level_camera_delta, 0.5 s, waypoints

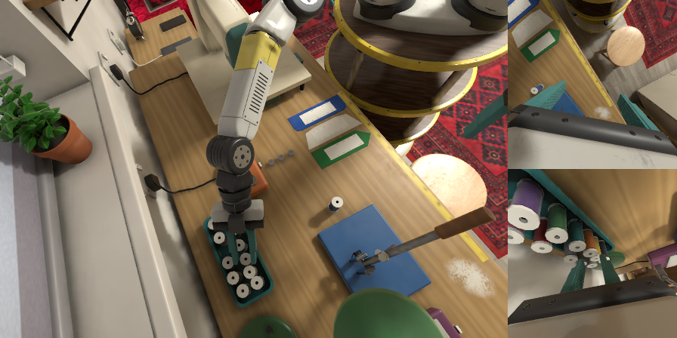R -89 602 34, 2 71 -71, 100 0 2, 32. L 415 414 221, 0 100 0, 95 0 -32, 110. Camera 686, -10 91 40, 99 11 0

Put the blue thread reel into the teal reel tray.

R499454516500500500500 L500500500500500500500
